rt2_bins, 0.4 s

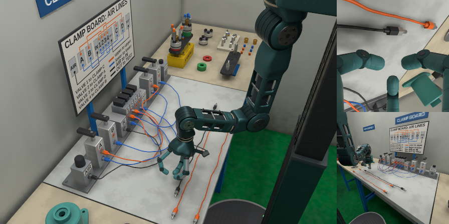R 308 244 56, 10 57 -81, 9 81 58, 28, tips 0 -22 136, 19 11 137, -20 11 137. Base. Camera 29 923 973, 31 -71 -64, -92 -40 0

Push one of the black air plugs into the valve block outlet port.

0 108 132 123 128 134 171 206 128 128 128 128 128 128 128 128 128 128 128 128
